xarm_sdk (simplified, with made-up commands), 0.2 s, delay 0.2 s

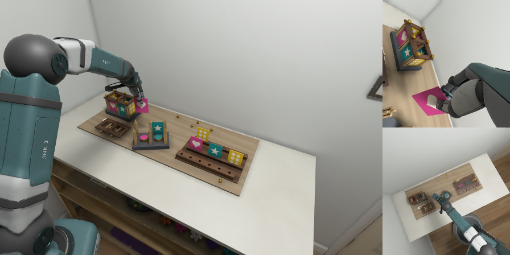R 682 -201 216, 5 -23 -97, 100 -4 6, 0, tips 15 40 124, 24 53 125, 7 52 126. Base. Camera -179 -291 724, 78 -14 -62, -14 -99 4
arm.set_servo_cartesian([682.1, -200.6, 216.0, 176.4, 13.1, 86.6])
arm.set_gripper_position(0)
arm.move_thumb(15.1, 39.6, 123.9)
arm.move_index(23.6, 53.4, 125.0)
arm.move_middle(7.1, 52.2, 125.5)
base.move(0.0, 0.0, 0.0)

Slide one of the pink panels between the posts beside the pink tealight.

arm.set_servo_cartesian([651.6, -199.1, 206.6, 177.5, 17.4, 91.7])
arm.move_thumb(14.5, 49.6, 120.3)
arm.move_index(22.9, 50.4, 123.6)
arm.move_middle(5.9, 47.0, 122.8)
